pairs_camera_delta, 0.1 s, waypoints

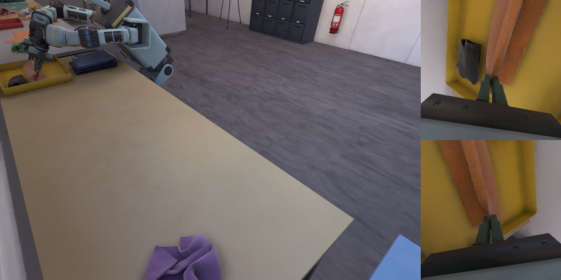R -1193 -542 1595, -38 89 26, -69 -9 -72, 5. L -1042 -426 1443, -42 86 29, 66 6 75, 7. Base. Camera 626, 0 -79 -61

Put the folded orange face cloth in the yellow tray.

R: position x=+5 y=+4 z=+9 rotation rx=+0.7 ry=+0.5 rz=-0.7 grip=-1 | L: position x=+5 y=+5 z=+8 rotation rx=+0.7 ry=+0.6 rz=-0.7 grip=-1 | base forward=+1 left=+1 turn_left=+0.0
